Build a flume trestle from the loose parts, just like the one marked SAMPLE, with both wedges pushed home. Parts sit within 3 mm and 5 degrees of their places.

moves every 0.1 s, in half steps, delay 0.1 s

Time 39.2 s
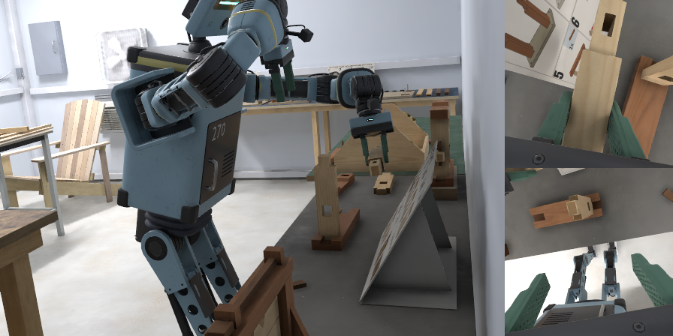C512 R521540617519596521470526408079e477521544 L574593635499591459404510525038e559548733

R546570541541500464467 L453568583506510515500
R553582543533500472500 L446570576505508513500
R555586533507502494500 L436576560506508509500
R549582517481502517500 L429574541505508505500
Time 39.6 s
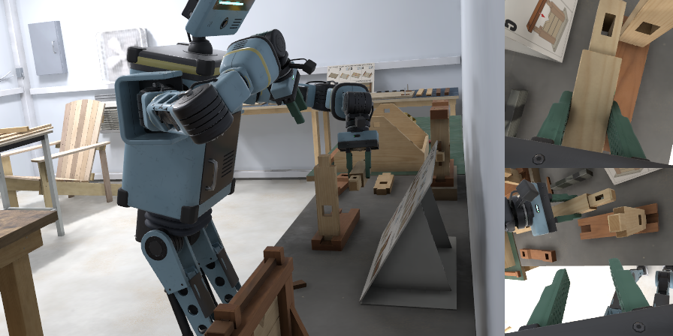C512 R532557624535585539476548416046e475537541 L562609651488592462405501531038e557557748

R540574503464502533500 L436560527504506501500e489524523
R528562489458502538500 L450542514502504500500e494516512
R517548486456502539500e575472561 L473522506e497508505
R509536486459502536500 L490508500
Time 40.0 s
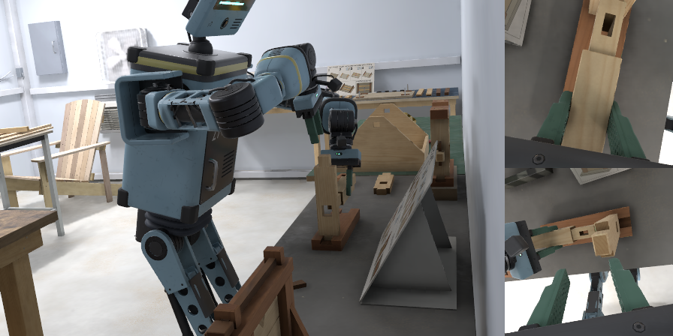C512 R538571623509599511467514407046e493535553 L551619655487593465406499534038e555562751

R505516493474500522500
R502506498
hold
hold
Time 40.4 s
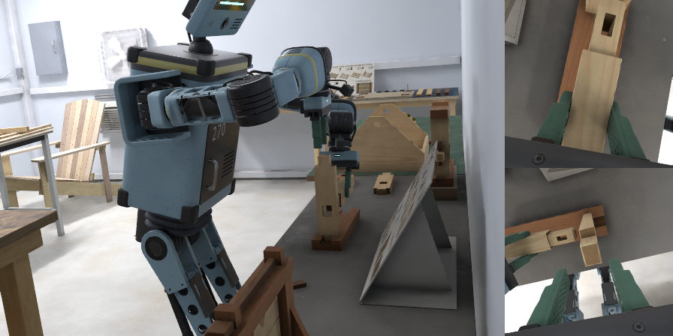C512 R539573622499600500466500406046e498533558 L551619655487593465406499534038e555561751

hold
hold
R509520494
R514540489500500498500
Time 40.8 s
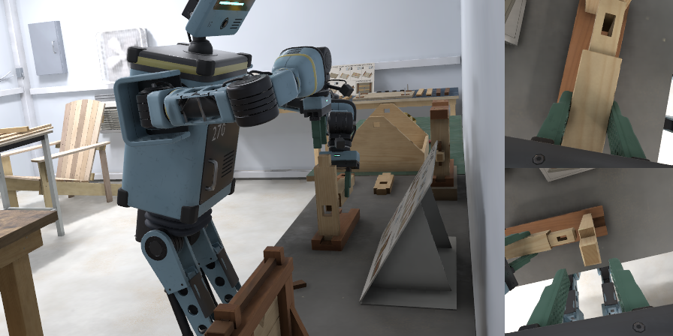C512 R539574622500600500466500406046e498533558 L551619655487593464406500534038e555561751

R512554491
R507558496
R502560500
R500556502
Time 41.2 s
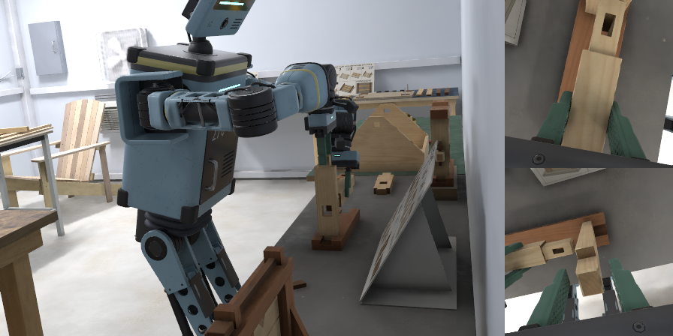C512 R541586620500600500466500406046e497538557 L551619655487593465406499534038e555561751

R500544502
R500530500
R500514500
R500504500
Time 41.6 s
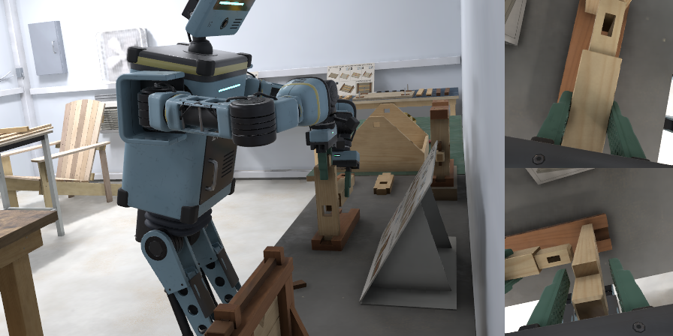C512 R541595621500600500466500406046e497544557 L551619655487593465406500534038e555561751

hold
R500500500502500500464
hold
hold
hold
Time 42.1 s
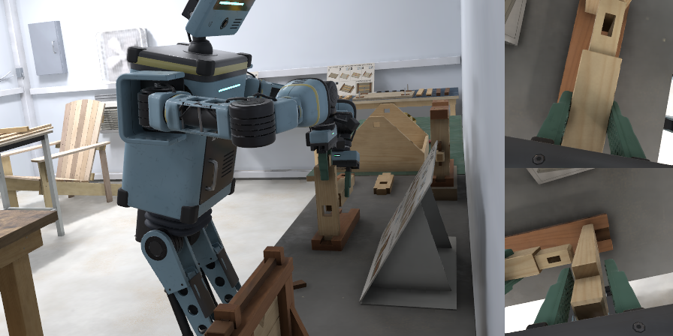C512 R542595621501600500466501406029e496544557 L551619655487593465406500534038e555561751

hold
hold
hold
hold
L495498487
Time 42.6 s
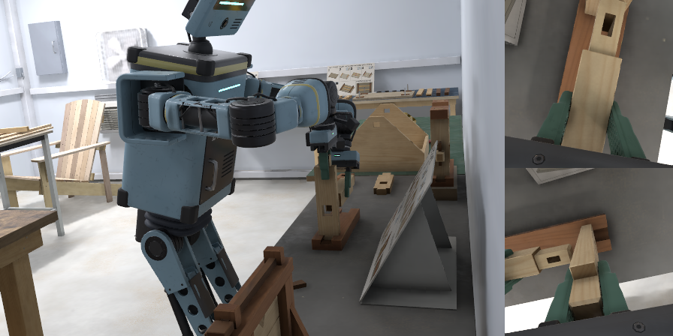C512 R541595621501600500466500406022e497544557 L551619655487593465406500534038e555561751

L492496475500498500500
L492496475
L494498481
L496498484
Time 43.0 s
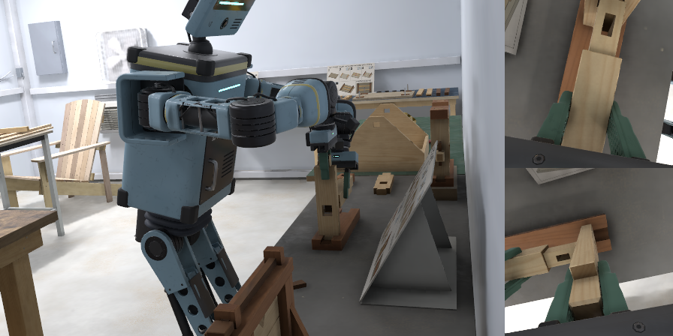C512 R541595621501600500466500406022e497544557 L549618650487593464406499533038e556562747

L495498487
L496498493
hold
hold
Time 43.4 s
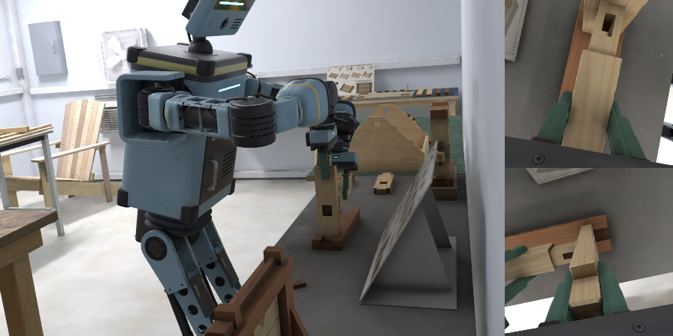C512 R541595621501600500466500406022e497544557 L549618648487593465406500533038e556562744

L494500483
L488498468
L485498460
L485498460
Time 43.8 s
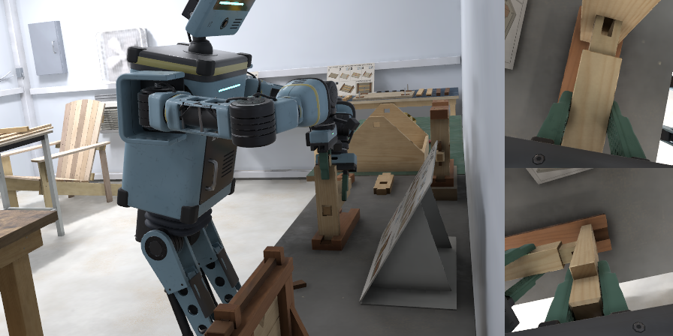C512 R541595621501600500466500406022e497544557 L547618642487593465406499533038e556563738

L488498468
L490498476
L494498483
L495498489
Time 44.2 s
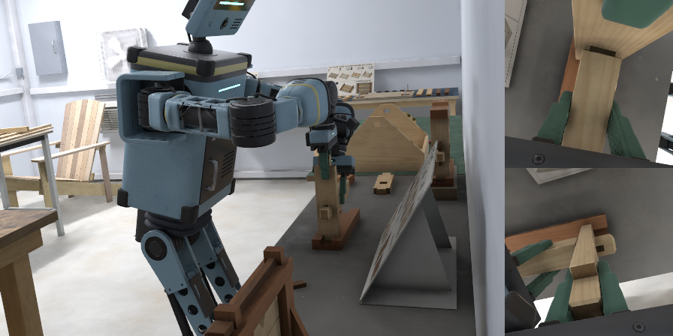C512 R541595621501600500466500406022e497544557 L545618637487593465406499533038e556564733

L497498495
hold
hold
L500500498500500500522
hold
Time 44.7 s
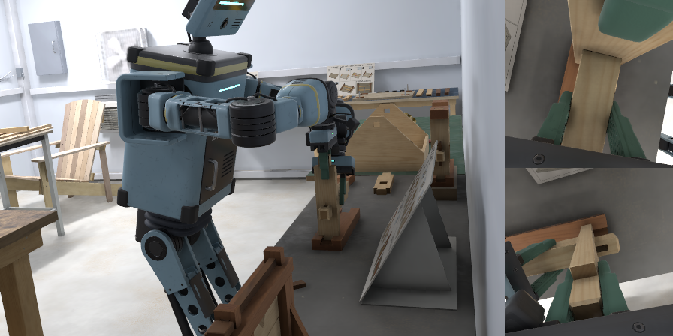C512 R541595620500600500466500406022e497544557 L544618636487593465406499533039e556564732

hold
L500500502
hold
hold
L501486506
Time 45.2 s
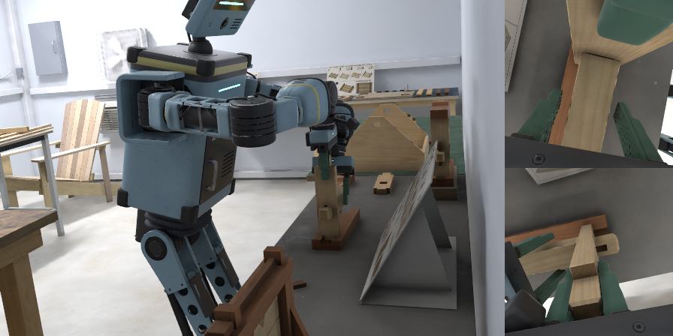C512 R541595621501600500466500406022e497544557 L544618636487593465406499533060e556564732

L506460515
L512450524500496502522e510468526
L515460529499488506500
L524476544501472514500
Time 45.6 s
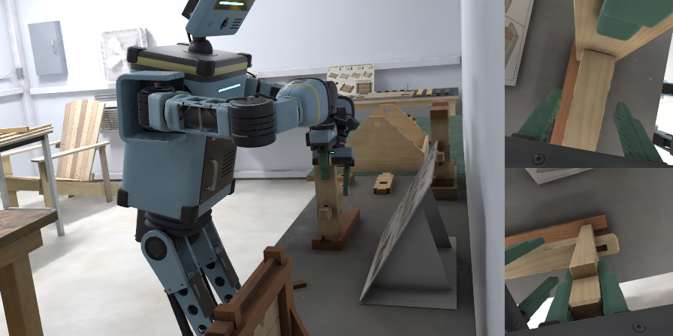C512 R541595621501600500466500406022e497544557 L546610640487592464405499531071e558559737

L538490565505452523500
L550500585507436531500
L553504597509428537500
L555504604510424537500e475494596
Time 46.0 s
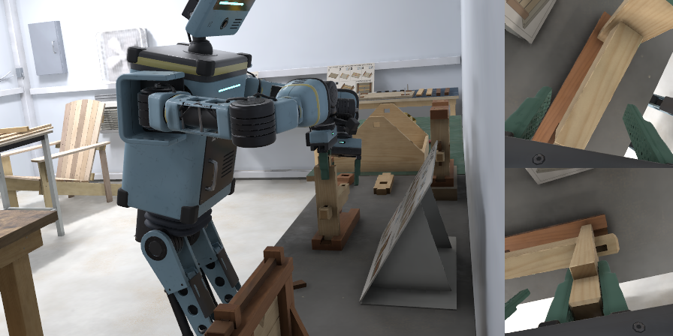C512 R541595620501600500466500406022e497544557 L555608655484591462403479491082e555559755

L555506606510422537500e472488593
L555506606512424536500e468488585
L554510609513424538500e466490576
L553510607514424536500e465486570
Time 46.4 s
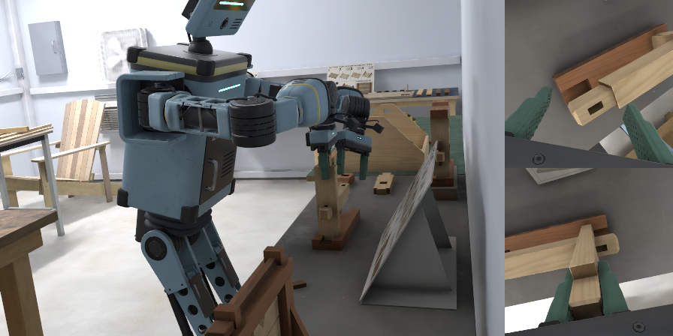C512 R541595621501600500466500406022e497544557 L567610679481590460433459438082e548557774

L554514609514424536500e465486561
L554512609514424534500
L554512609516424533500
L551516607516424533500
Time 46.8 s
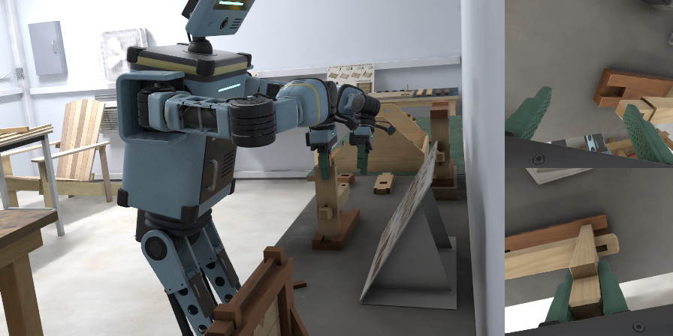C512 R542595621501600500466500406022e497544557 L578612703481589459492457410082e540554786

L553516607516422533500
L553518607515422531500
L553520607515422531500
L553520605515422529500e496490509
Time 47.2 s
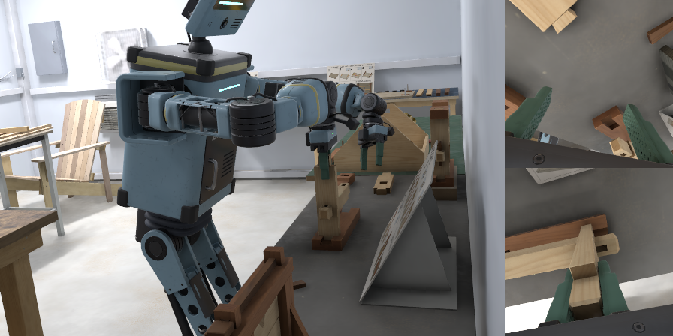C512 R541595621501600500466500406022e497544557 L588615724483590459547471417082e537553791

L554522600515424529500
L551522587514432525500
L542520568511442520500
L526514543507462511500
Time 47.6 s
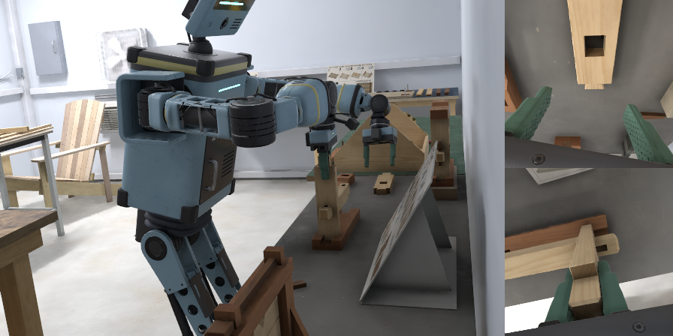C512 R541595621501600500466500406022e497544557 L601621747486591460591496459082e537553790

L510506516505484503500
L502500502
hold
hold
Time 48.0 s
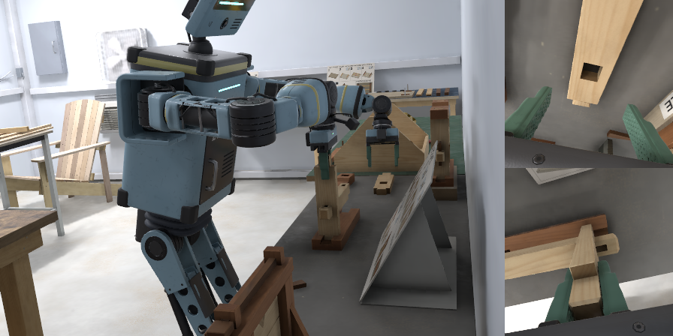C512 R541595621501600500466500406022e497544557 L603622751488591461596500471082e537553790

L496520491
L494540481
L489554472
L489560470
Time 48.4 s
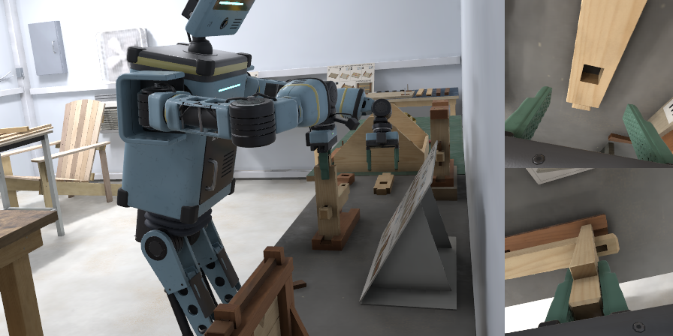C512 R541595621501600500466500406022e497544557 L602628748488592461596500471082e538556789

L490556474
L494544481498500500500
L497530486
L498520490
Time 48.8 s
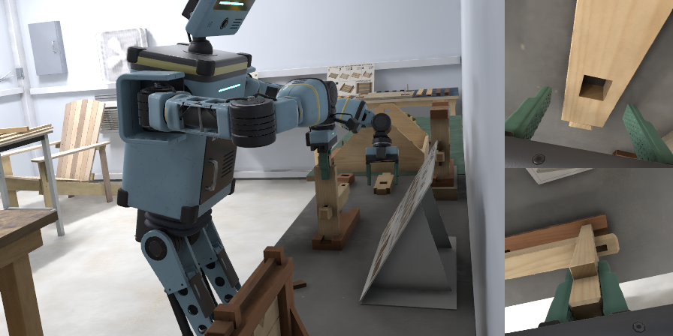C512 R541595621501600500466500406022e497544557 L600639743488591461596500471082e539561786

L499510494
hold
hold
L500500502500500500461
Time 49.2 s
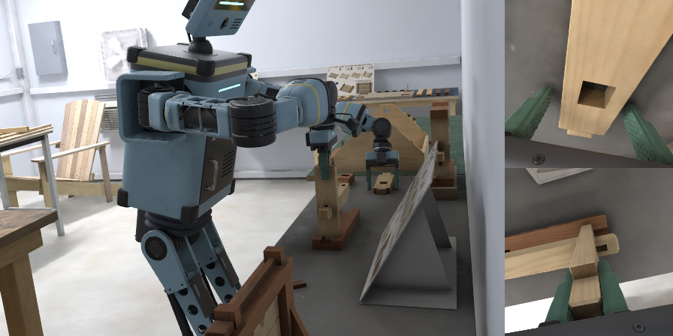C512 R541595621501600500466500406022e497544557 L600641742488591461596500471082e539561785

hold
hold
hold
hold
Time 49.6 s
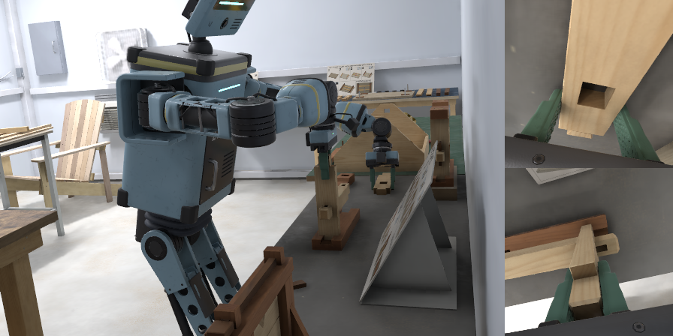C512 R541595621501600500466500406022e497544557 L600641742488591461596500471056e539561785

hold
L500496500
L500480500e501484506
L500462500
L500454500
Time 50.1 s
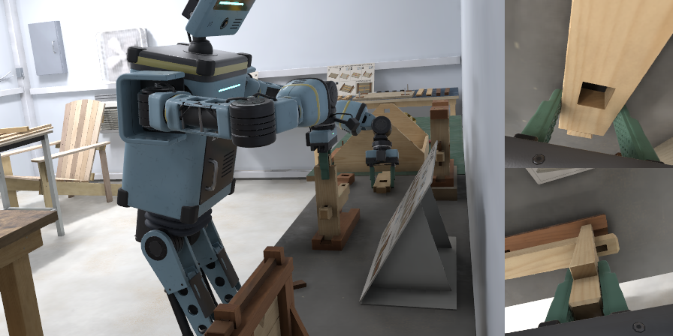C512 R542595621501600500466500406022e497544557 L600637742488591460596500471056e539559786

L498456500
L500472500
hold
hold
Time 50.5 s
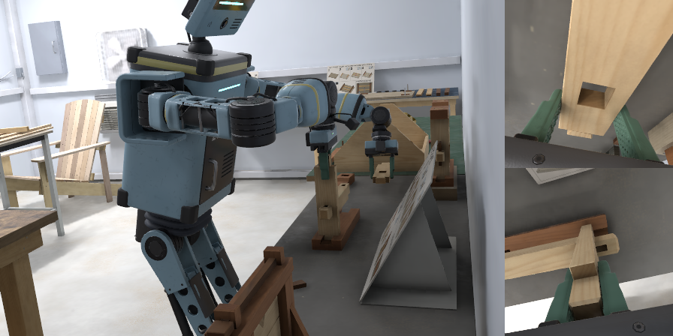C512 R541595621501600500466500406022e497544557 L600631742488591461596500471056e538556788

hold
L489494488491524486500
L478490476479546472500
L471486472474556465500
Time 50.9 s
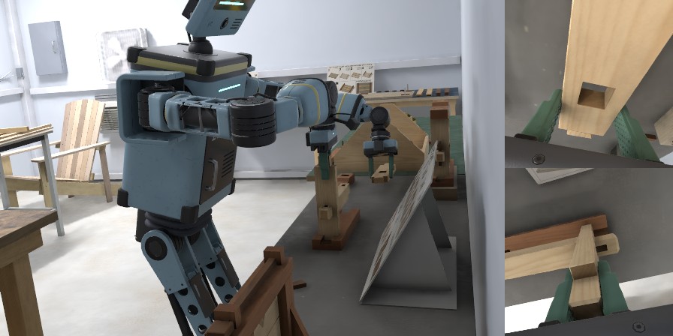C512 R542595621501600500466500406022e497544557 L598630740490589456588487455056e536556791

L468486466471560462500
L467486462470562460500
L466486461472562457500
L466486461473560455500e483498516
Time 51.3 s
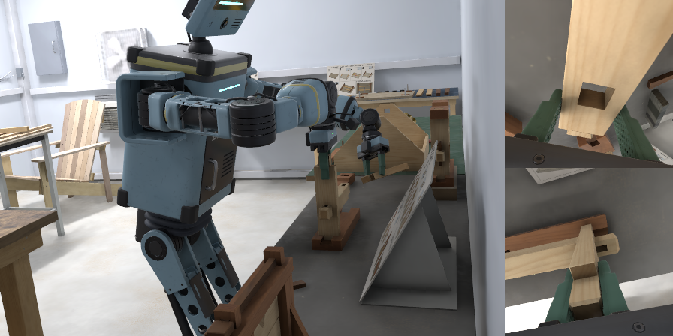C512 R542595621501600500466500406022e497544557 L591626732492580441550452428056e530557796

L464486459473558455500
L464488459475558452500
L463490457475558452500
L465490455474558451500
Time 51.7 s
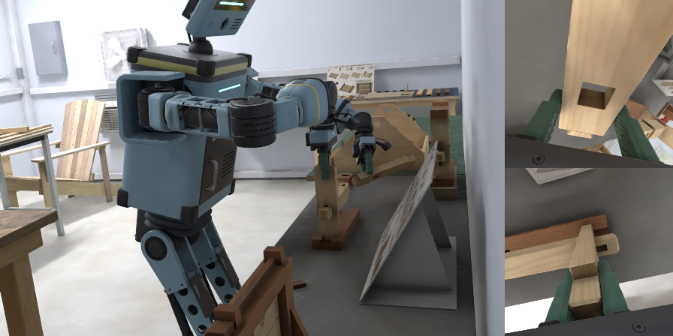C512 R541595621501600500466500406022e497544557 L583624722489570430496429430056e527558798

L464490451474558449500
L464492449473556447500
L464494449473554447500
L463496447473554447500
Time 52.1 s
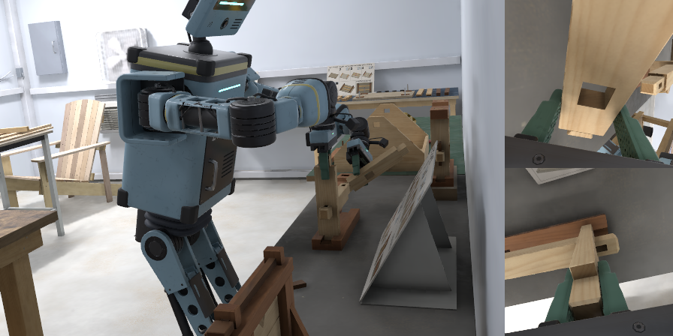C512 R541595621501600500466500406022e497544557 L576622713484562423448429454056e526562797

L464500443473552445500e506526482
L463502439471550445500e508530480
L465504436469550444500e506538474
L466510434469548444500e507546468
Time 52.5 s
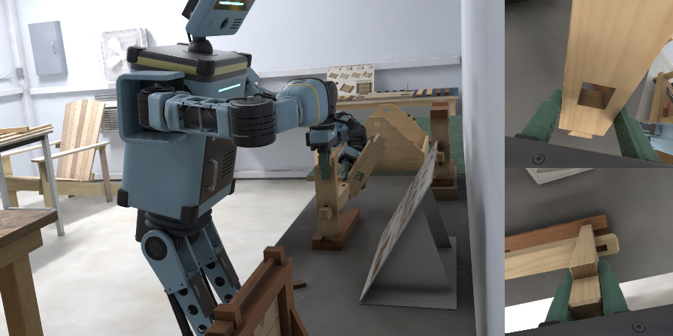C512 R542595621501600500466500406022e497544557 L568622700476552418412453496056e527568794

L470510433469544444500e506546464
L474514442472536451500e505542466
L482512457477526462500
L491506478487514480500
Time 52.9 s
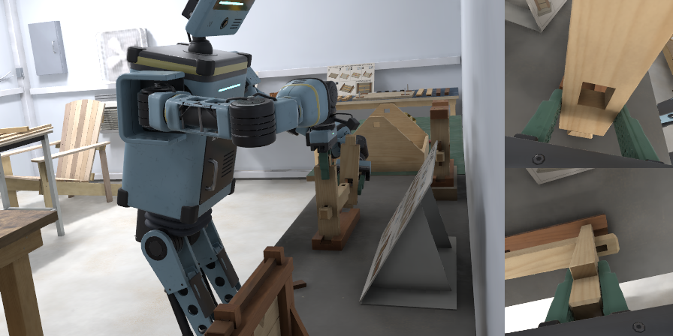C512 R542595621501600500466500406022e497544557 L562625685469543416406496533056e528579785

L496502493
hold
hold
L495504489498500500500
L493508477
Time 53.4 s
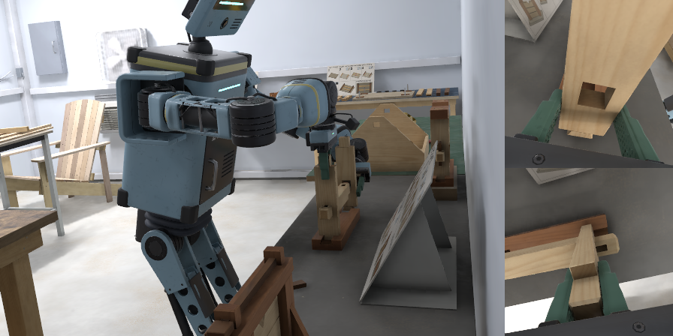C512 R542595621501600500466500406022e497544557 L561626684468543415406499535056e528581784

L493506477498502500500
L494500485
L496496491
L498492492
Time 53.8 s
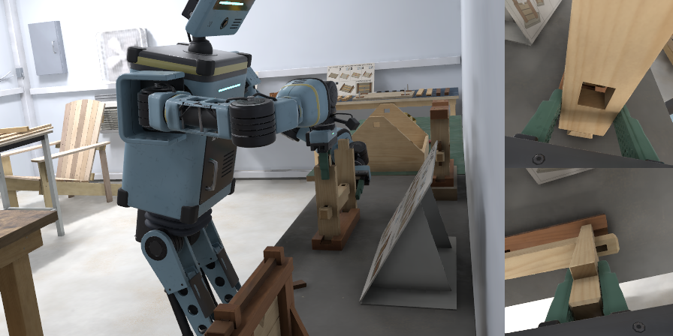C512 R542595621501600500466500406022e497544557 L559627680467542415407500536056e529582782

L499490494
L499490494
L499494494
L496500491
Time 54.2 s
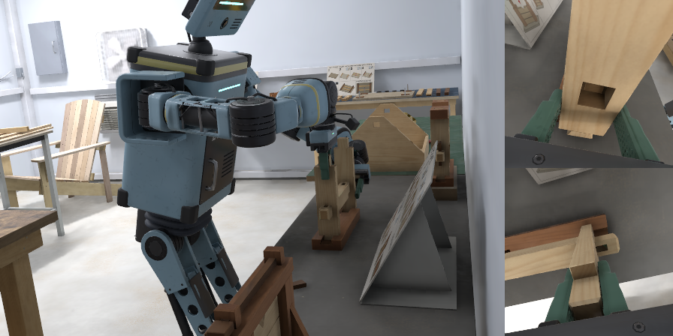C512 R541595621501600500466500406022e497544557 L559625679468542415407499536056e529582782

L495502489
L495504487
L494504485
L494504485
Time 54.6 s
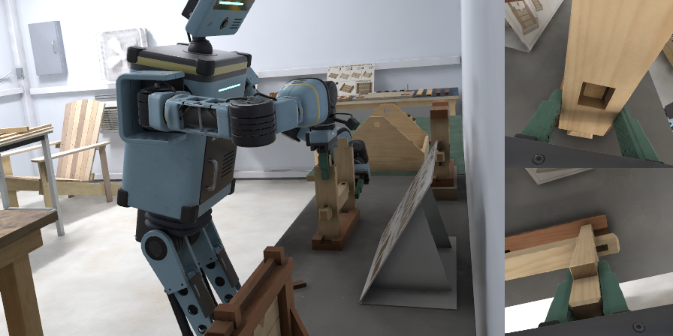C512 R541595620501600500466500406022e497544557 L559625676467541415407499536056e530583780

L495504489
hold
hold
hold
L493504487
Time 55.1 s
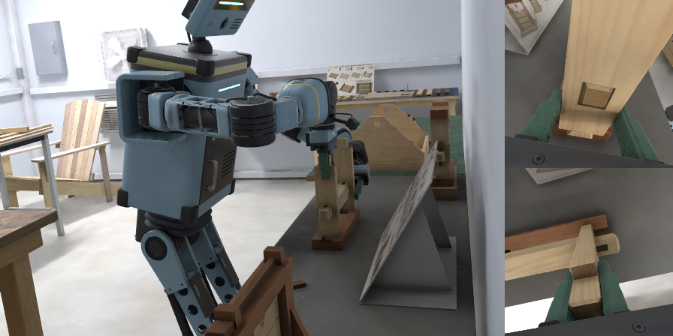C512 R541595621501600500466500406022e497544557 L558625675467541415407499536056e530583780

L487502472
L486502466
L487502468e511502485
L490502476
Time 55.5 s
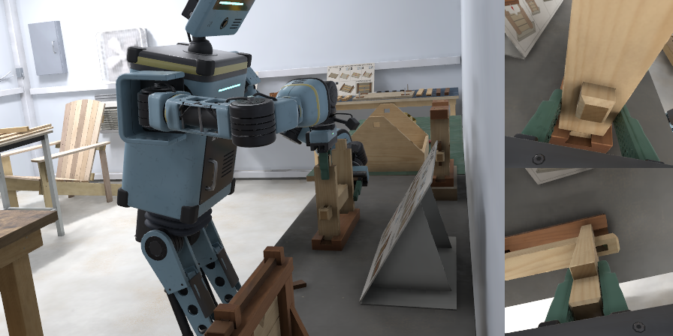C512 R541595620501600500466500406022e497544557 L556625669468542415406499535056e532584777

L492502483
L493502487
L495502489
L496502493
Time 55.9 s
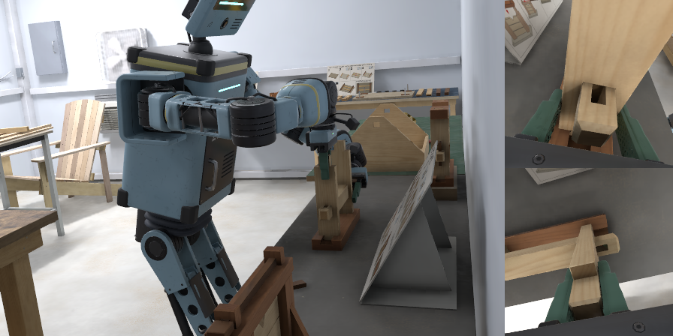C512 R541595621501600500466500406022e497544557 L555625666468542415406500535056e532585775

L497502495
R500500502502500500500
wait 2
R500500502502500500522 L497502495502500498522
hold
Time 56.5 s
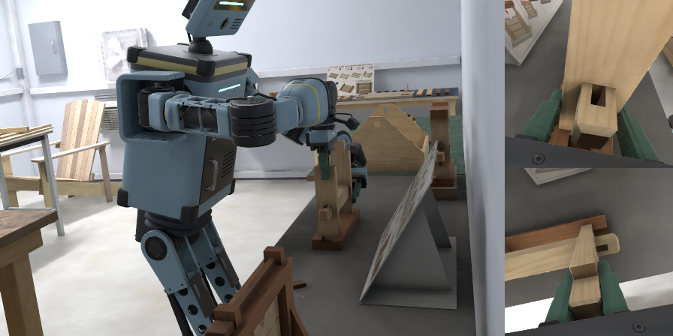C512 R541595620501600499466500406023e497544557 L555625666468541415406499535058e532585775

L500502498500500500500
hold
R500484500 L505494513
R500452500 L514482536
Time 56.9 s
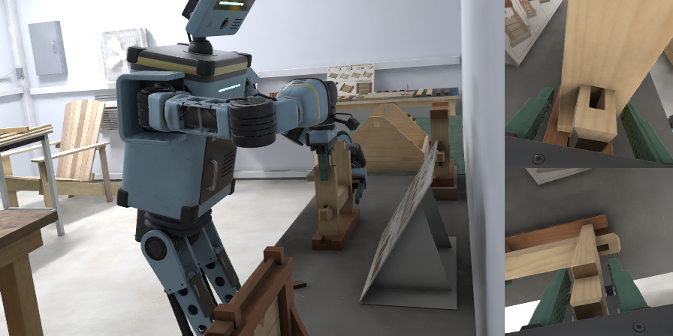C512 R541594621501600500466500406044e497544557 L555625666468542415406500535078e532585775

R498430500 L524472558507498503460
R498424498 L527468574518494508460
R489428480500502502500 L537468580533486511466
R474440451502504508500e464466467 L549468581545476516500
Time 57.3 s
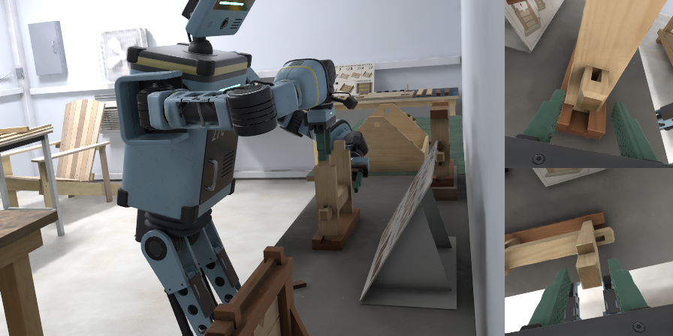C512 R541578619500600500465501406044e496536556 L561618681470552420405491529040e532575785

R460446425508506508500 L565474569551468517500
R453446412514510509500 L581482551551460515500
R453450410520512506500 L592494534546454512500
R455454412524512499500 L598502523543448509500e538470471
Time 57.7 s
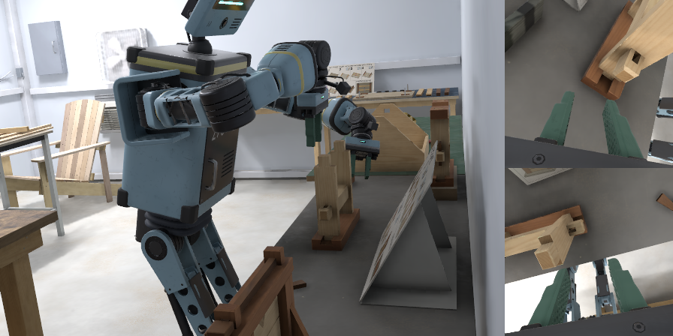C512 R531566601496599511459508409044e480532544 L578614693484576437403475494034e537564786

R462464425525510492500 L593510513539444508500
R471474443522508489500 L590514506536442506500
R482484467514506491500 L589518502533438503500
R493494487 L584524499531436501500
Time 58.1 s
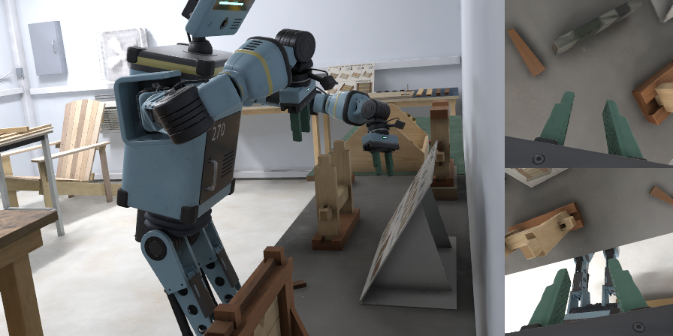C512 R524559588504596527454526415044e461534535 L598617695504591458418479447034e546560776

L579528494529436500500
L573530489526436496500
L560530486523440495500
L544528486519448496500e523500431
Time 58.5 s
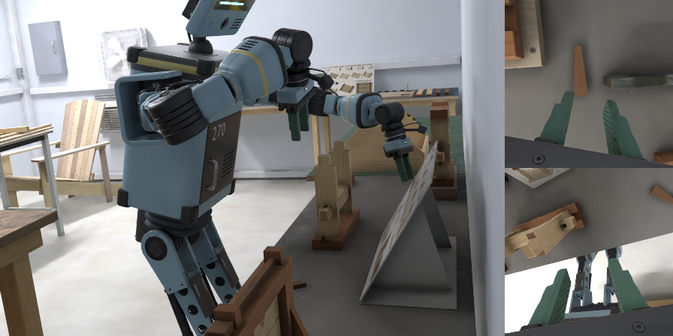C512 R525559588504596527454526415044e461534535 L614624694519597483452494412034e553561760

L526520490514464497500
L509510496506484499500
hold
hold
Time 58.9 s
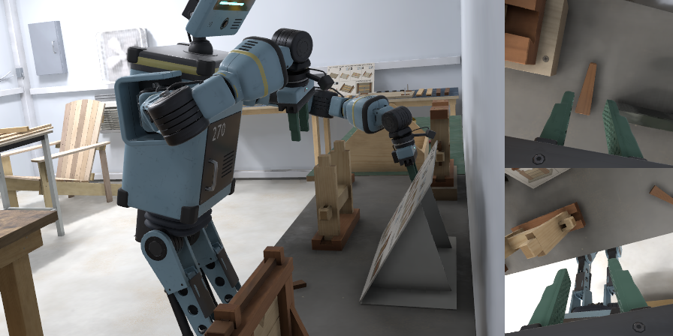C512 R525559588504596527454526415044e461534535 L617626693523597492467500406034e555561754

L500500498
L503514497
L509538496
L513558495
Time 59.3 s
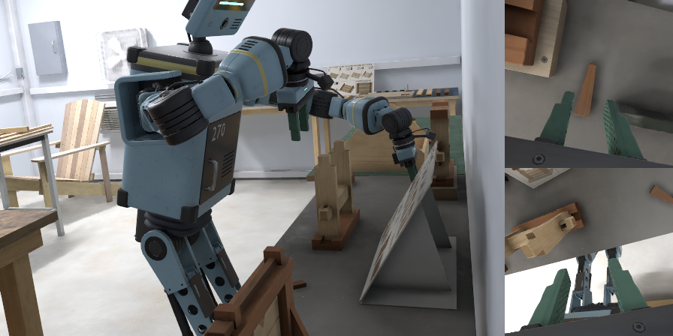C512 R524559588504596527454526415044e461534535 L618630692523597492467500406034e555562752

L515562494500498498500
L513552495
R500500500 L509536496
L506520499
